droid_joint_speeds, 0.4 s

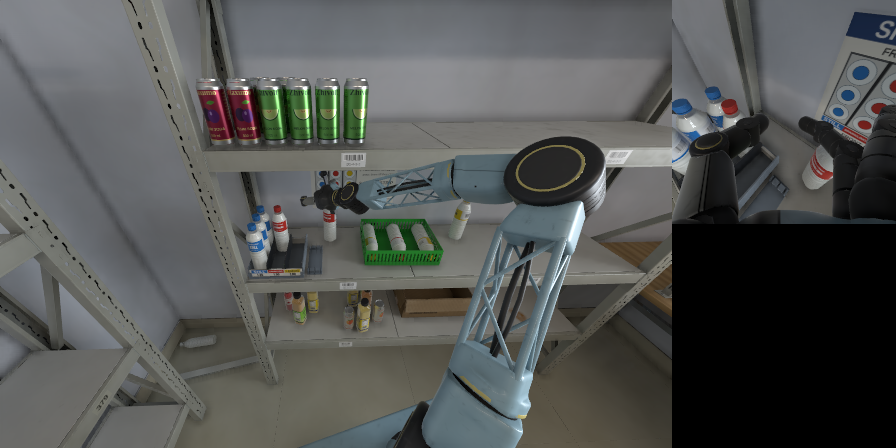R joints 58 40 72 112 5 -11 44, 878 49 1211, 86 38 -34, 41 -91 1, 40, tips 0 -32 175, 30 123 159, 0 30 178, -30 122 160. Torso joints 481. Base. Head -15 34. Camera 26 179 1651, 80 -22 -56, -27 -96 0

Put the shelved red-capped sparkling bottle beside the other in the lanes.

[0.20, 0.36, 0.08, -0.29, -0.23, 0.28, -0.16, 0.74, 0.000, 0.000, 0.000, 0.000, 0.000, 0.000, 0.000, 0.000, 0.000, 0.000, 0.000, 0.000, 0.000, 0.000, 0.000, 0.000, 0.00, 0.00]
